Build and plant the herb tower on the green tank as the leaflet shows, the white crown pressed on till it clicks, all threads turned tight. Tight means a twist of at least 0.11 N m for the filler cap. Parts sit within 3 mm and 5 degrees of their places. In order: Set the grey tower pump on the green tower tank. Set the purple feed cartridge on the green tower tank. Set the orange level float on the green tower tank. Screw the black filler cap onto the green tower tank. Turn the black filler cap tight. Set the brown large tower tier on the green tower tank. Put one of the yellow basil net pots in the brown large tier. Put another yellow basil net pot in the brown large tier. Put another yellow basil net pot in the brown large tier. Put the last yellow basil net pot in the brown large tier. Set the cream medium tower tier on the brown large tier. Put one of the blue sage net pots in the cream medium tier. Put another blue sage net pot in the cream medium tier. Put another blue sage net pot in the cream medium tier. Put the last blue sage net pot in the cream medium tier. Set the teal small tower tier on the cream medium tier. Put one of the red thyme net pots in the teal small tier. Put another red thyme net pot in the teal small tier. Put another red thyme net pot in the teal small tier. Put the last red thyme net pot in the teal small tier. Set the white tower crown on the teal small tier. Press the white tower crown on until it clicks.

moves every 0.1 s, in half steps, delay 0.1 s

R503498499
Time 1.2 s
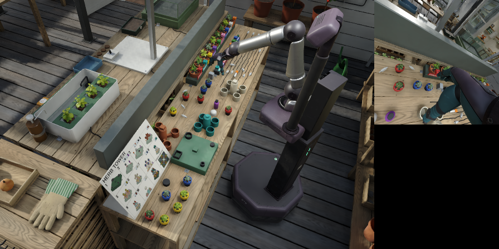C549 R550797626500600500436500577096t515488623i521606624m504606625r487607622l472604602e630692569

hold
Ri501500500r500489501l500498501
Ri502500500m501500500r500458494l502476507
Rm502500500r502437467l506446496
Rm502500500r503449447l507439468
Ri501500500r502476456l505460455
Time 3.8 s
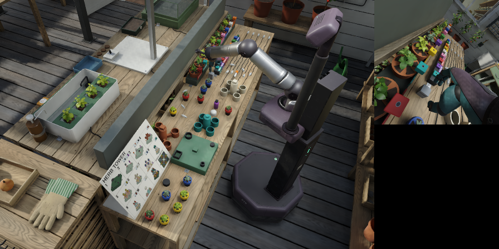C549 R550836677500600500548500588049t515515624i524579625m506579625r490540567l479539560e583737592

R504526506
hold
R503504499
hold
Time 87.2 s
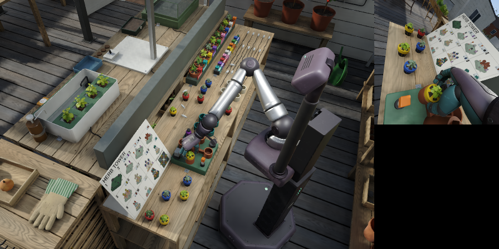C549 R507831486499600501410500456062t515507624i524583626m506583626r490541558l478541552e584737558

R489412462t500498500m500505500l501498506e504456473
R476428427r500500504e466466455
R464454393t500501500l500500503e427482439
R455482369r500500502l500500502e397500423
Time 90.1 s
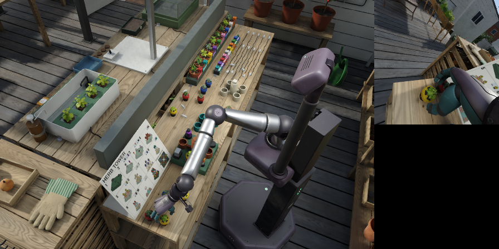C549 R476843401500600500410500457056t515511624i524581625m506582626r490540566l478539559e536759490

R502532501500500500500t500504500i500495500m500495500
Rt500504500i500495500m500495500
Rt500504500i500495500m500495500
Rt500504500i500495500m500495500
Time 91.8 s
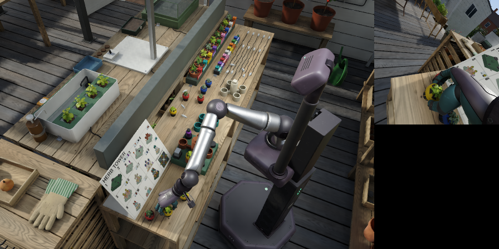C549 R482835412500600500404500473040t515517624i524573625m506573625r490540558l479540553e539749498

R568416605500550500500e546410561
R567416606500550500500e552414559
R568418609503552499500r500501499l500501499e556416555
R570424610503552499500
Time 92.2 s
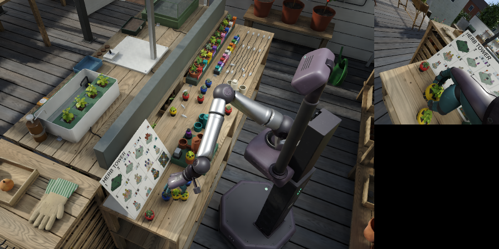C549 R492822428499600499400499499040t515517624i524573625m506573625r490541557l478541551e547734508

R571430613501554498500
R575438614501556498500r499502499
R577448620501558498500
R580460623501558498500
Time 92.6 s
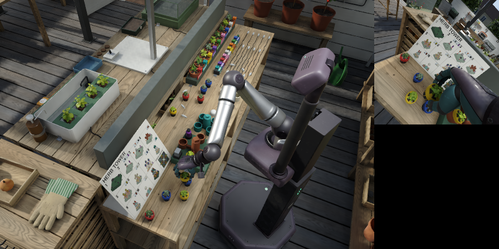C549 R503812446500600499404500529040t515517624i524573625m506573625r490543556l478542551e559722516

R579472625501560498500e575446542
R580484626501560498500e572454540
R580496626501562498500e568462538
R580506626503562499500e564466532
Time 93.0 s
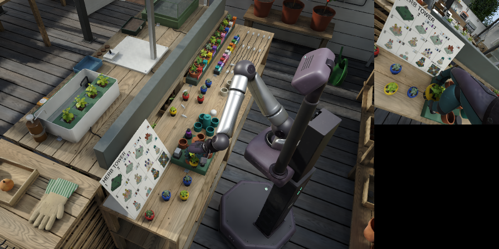C549 R515809465500600499418500557040t515517624i524573625m506573625r490543556l478542551e571713523

R580512626502560501500e564470532
R580516626502560501500
R580522623501560498500
R569538607501552498500
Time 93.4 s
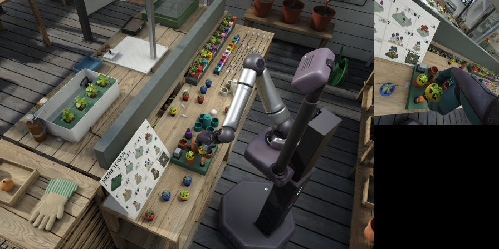C549 R527811485499600500441500581040t515517624i524573625m506573625r490543556l478542551e581709528

R555554585501542498500
R537562553
R520558527
R511540510
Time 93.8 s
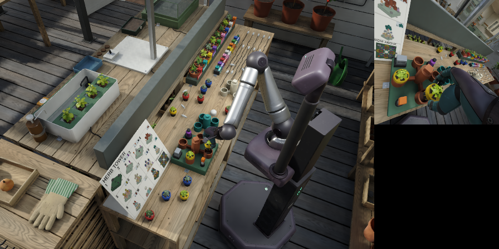C549 R534820496500600500456500590040t515517624i524573625m506573625r490543556l478542551e581711530

R505522503500502500500
hold
hold
hold
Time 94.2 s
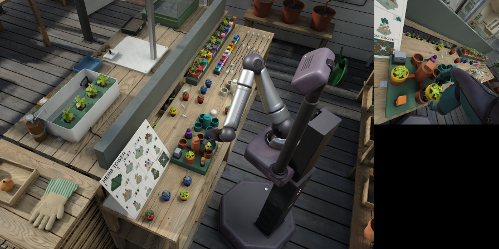C549 R534823496500600500457500590040t515517624i524573625m506573625r490543556l478542551e578712531

hold
R501508503499500502500
R500520504498500504500
R501536503
R501548503
R501552498
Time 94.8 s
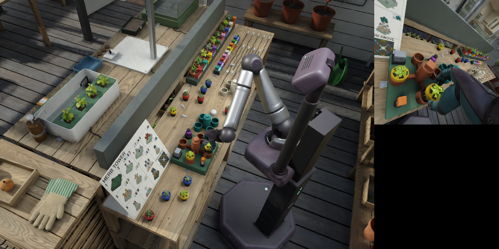C549 R534826497499600499457500590040t515517624i524573625m506573625r490543556l478542551e575715531

R503550499
R503534499
hold
hold
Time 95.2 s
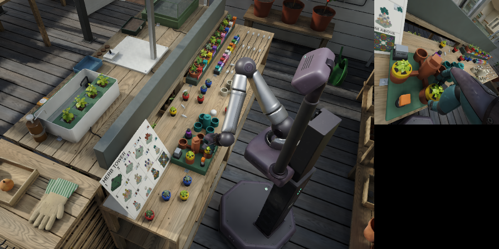C549 R534834496499600499457500590040t515517624i524573625m506573625r490543556l478542551e570720531

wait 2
Rt500509499i499495499m500496499
Rt500503500i500498500m500498500
R502496501t500499500i500501500m500501500
R502494501t500497500i500503500m500503500
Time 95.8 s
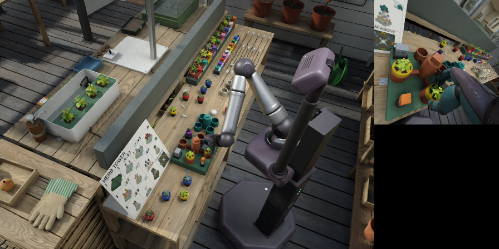C549 R534834496499600499457500590041t515516624i524573625m506573626r490543556l478542551e570720531

R502480501t500495500i500505500m500505500e514492504
R503460499t500486500i500515500m500516500r500498504l500498504e530476503
R503430499t500490500i500513500m500513500r500499504l500499503e555454499
R502406496t500494500r500498507l501498506e576440493
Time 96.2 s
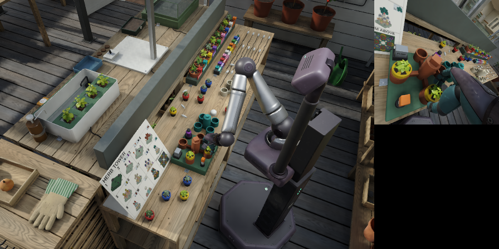C549 R534831496499600499457500590061t515507625i524583626m506584626r490542558l478541552e574716532

R492392479500498500500r500500504e573440481
R479394455500496500500t500501500r500500504l500500503e548452472
R462430425500494500500r500500502l500500502e489484462
R451474402500492500500r500500502l500500502e434518452
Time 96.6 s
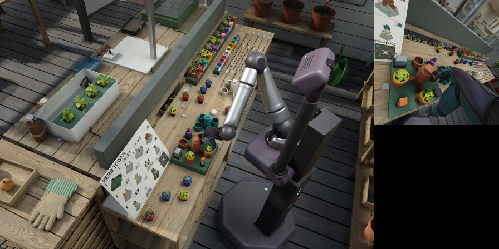C549 R531815493499600499456500590069t515505625i524588625m506588626r490541563l478540557e582708528

R444516388501490498500l501499502e395546442
R440540382501490498500r500499501e381562434
R440550382500490500500r500499501e382570425
R442554383500490500500
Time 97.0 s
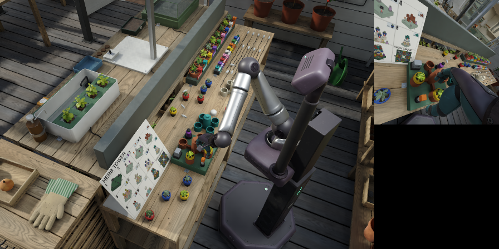C549 R522816476500600499452500588068t515505624i524588625m506588626r490541565l479539559e565716519

R442556383500490500500
R442556383500490500500
R441556384502490501500
R441554384502490501500
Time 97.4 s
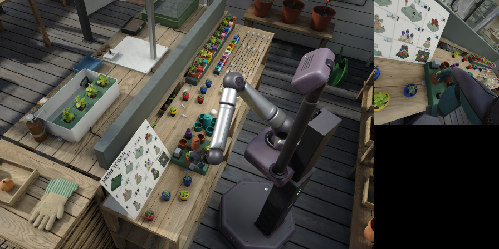C549 R513825457500600500447501585068t515505624i524588625m506588626r490540566l479539559e550728505

R445552391
R452546400499492502500
R462538421499494502500
R472528441
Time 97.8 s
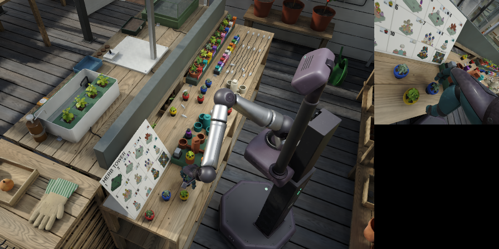C549 R504833441500600500444500583068t515505624i524588625m506588626r490540566l479539559e543738491

R483516466
R492506483500498500500
hold
hold
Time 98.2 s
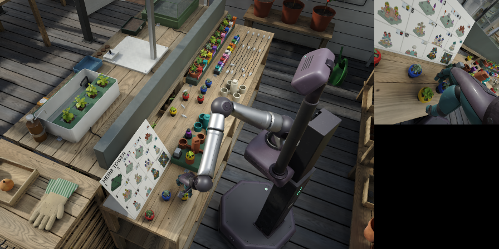C549 R501836435500600500442500582068t515505624i524588625m506588626r490540566l479539559e542741487

hold
R502514501t500504500i500495500m500495500
R502528501
R502546501t500504500i500495500m500495500
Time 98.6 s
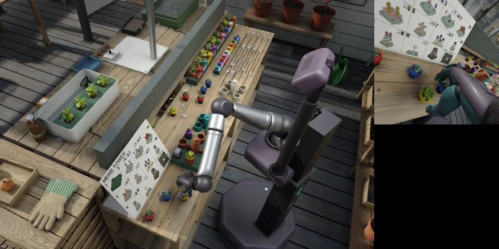C549 R500838435500600500442500581062t515508625i524585625m506585626r490540566l479539559e541742487

R502554501t500504500i500495500m500495500
R502556501t500504500i500495500m500495500
R502548501t500504500i500495500m500495500
R502532501t500504500i500495500m500495500
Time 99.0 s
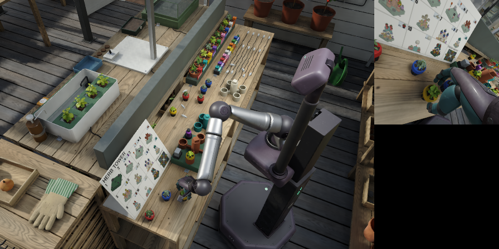C549 R500846435501600500442500581052t515512625i524579625m506579626r490540566l479539559e539747485

R502516501t500504500i500495500m500495500
Rt500504500i500495500m500494500
Rt500504500i500495500m500494500
Rt500500499i500495500m500494500
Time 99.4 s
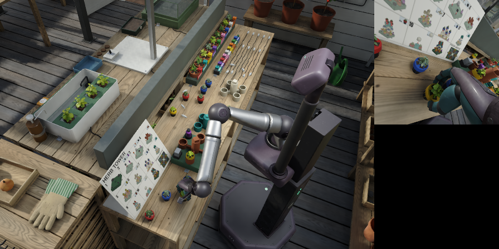C549 R500848435500600500442500581043t515515625i524573626m506573626r490540566l479539559e539748485

Rt500502500i500499500m500499500
Rt500508499i500498499m500498498r500500499l500500499
Rt501513499i499497499m500497498r500500497l501500497
Rt501514498i499496499m500495498
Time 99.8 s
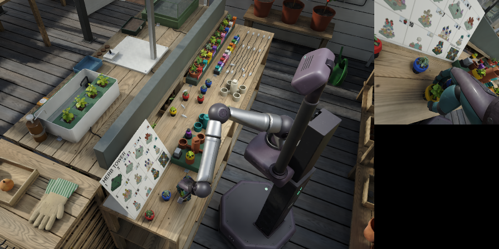C549 R500848435500600500442500581041t515516624i524573625m506572625r490540565l479539558e539748485

R502496501i499494499m500494498r500500497
R502482501r500500497l501500497
R502460501
R502432505r500500497e512464521
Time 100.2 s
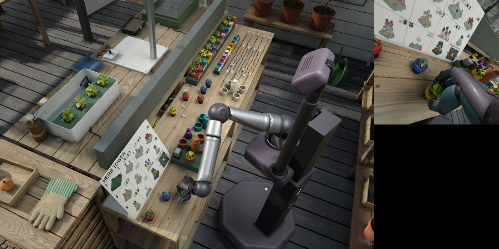C549 R500846435500600500442500581040t515517624i524573625m506572625r490540561l479539555e539747485

R502408514m500494499r500501497l500500498
R503396537
R501392560
R501398584r500501498l500501499
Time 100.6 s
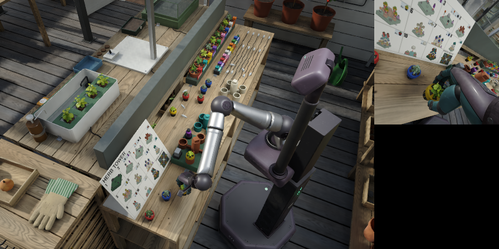C549 R500832439500600500442500581040t515517624i524573625m506572625r490541558l479539553e543738492

R500404599
R500410608
R500414615r499501499l500501499
R501424622500500500500
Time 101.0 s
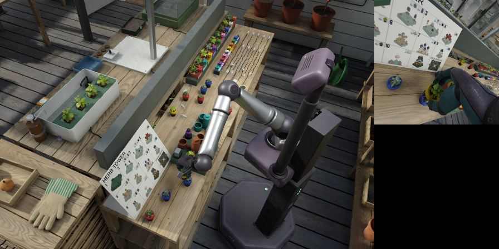C549 R500817455500600500442500581040t515517624i524573625m506572625r490542557l479540552e552726506

R501434626
R500452632e571460588
R501470635
R499492639
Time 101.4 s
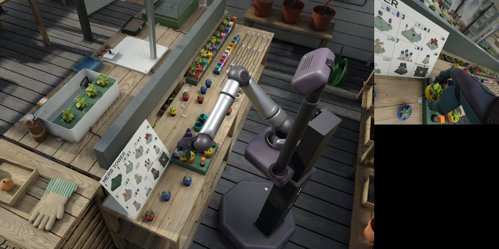C549 R499809475500600500442500581040t515517624i524573625m506572625r490542556l478541551e563718520

R499512639
R500528637
R500540632
R502546624
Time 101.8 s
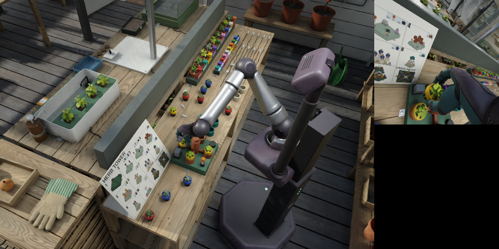C549 R499812497500600500442500581040t515517624i524573625m506572625r490542556l478541551e572717531

R502550609
R502550576
R502548543
R502534519
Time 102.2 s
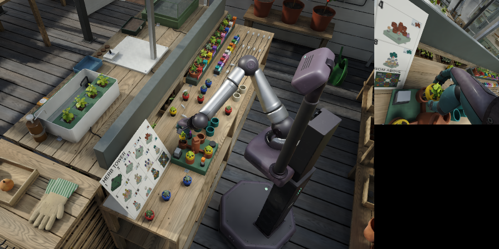C549 R498820511501600500442500581040t515517624i524573625m506572625r490542556l478541551e574720537

hold
R504506502
hold
Rt499512498r500501499l500501499
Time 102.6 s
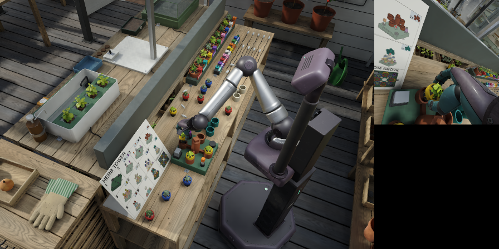C549 R498823512500600500442500581040t515517624i524573625m506572625r490542556l478541551e574721538

hold
R502500501
R501508503
R499518506
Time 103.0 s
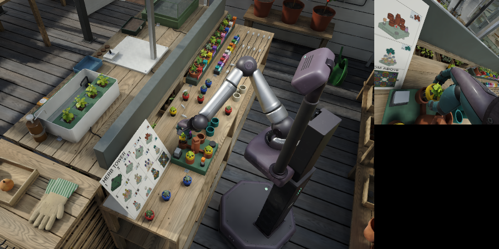C549 R498823512500600500442500581040t514517624i524573625m506573625r490543556l478542550e573722538

R500534504
R500548504e475534511
R502552501t501512498m500493498
R503550499
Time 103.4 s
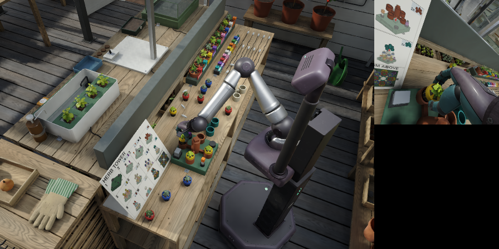C549 R498830513500600500442500581040t514517624i524573625m506573625r490543555l478542550e570726539

R503534499
hold
hold
hold
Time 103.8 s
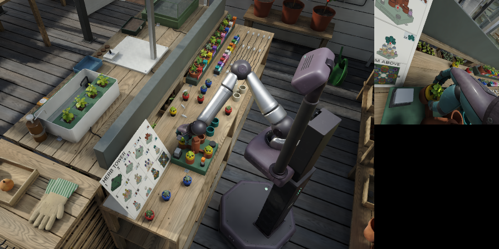C549 R498834513500600500442500581040t514517624i524572625m506572625r490543555l478542550e568728539

hold
Rt501506499i500497499m500497499
R504498500t500501500i500500501m500500501
Rt500498500i500502500m500502500
R504494500t500496500i500504500m500504500
R502480501t500490500i500512499m500513499r500499502l500499501
R502458501t500488500i500515500m500515500r501497503l501498505
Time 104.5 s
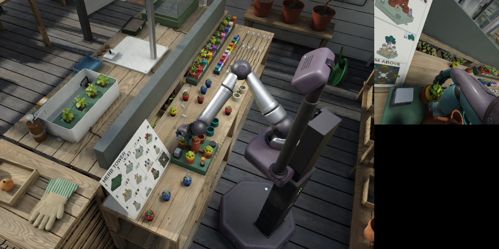C549 R498833513500600500442500581051t514512624i524578625m506578625r490543556l478542551e569728539

R501428503t501493500i500511500m500511500r500498506l501499504
R499408511r500499504l501498504
R494406541l501499504
R486424573r500501504l500499504e557472520
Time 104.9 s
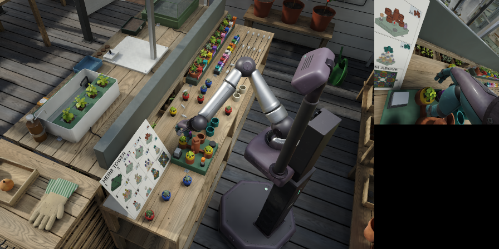C549 R498821514500600500442500581069t515505624i524589625m506589625r490540561l479539556e575721538

R480460605e548496535
R476492623l500500502e534518545
R476518632r500500502
R474528636
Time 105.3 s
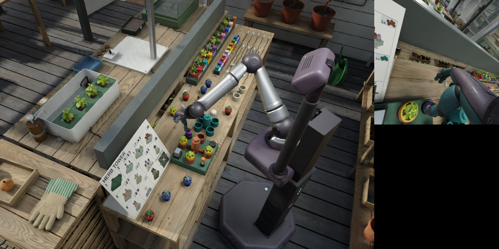C549 R494818532501600500442500581069t515505624i524589625m506589625r490541565l478539559e581722544

R474532636r500499501
R473532638
R473534638
R473534638
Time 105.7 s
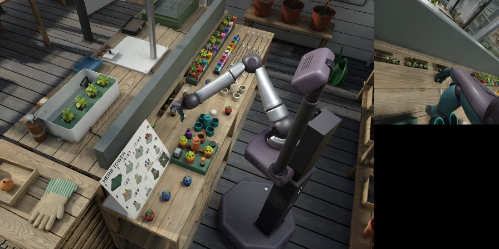C549 R489823553501600500442501581069t515505624i524589625m506589625r490540566l478539559e583728551

R474534636
R475532634
R477534626
R478536613
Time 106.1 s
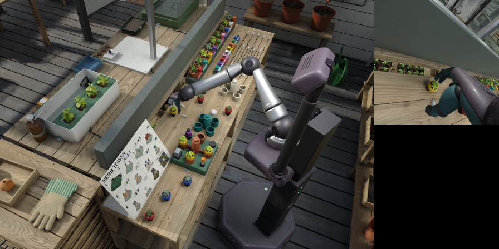C549 R485828574501600500442501581069t515505624i524589625m506589625r490540566l478539559e583737557

R486542582
R493542548
R498532519
hold
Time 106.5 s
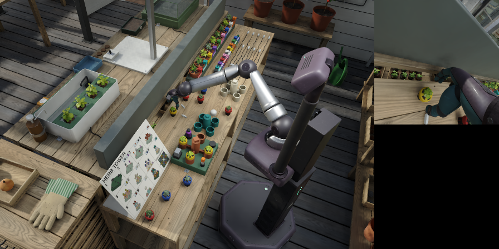C549 R483835585501600500442501581069t515505624i524589625m506589625r490540566l478539559e581744560

R502506501
hold
hold
hold
R503512499t500506500i500495500m500495500e499516506
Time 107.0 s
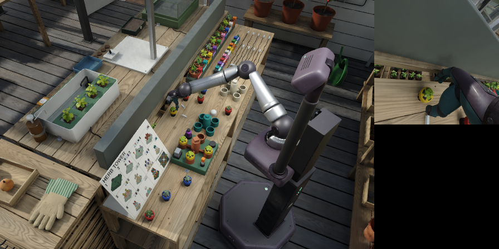C549 R482836585500600500442500581069t515505624i524589625m506589625r490540566l478539559e581745560

R502528501
R502544501t500506500i500495500m500495500
R502554501t500505500i500495500m500495500
R503554499t500504500i500495500m500495500
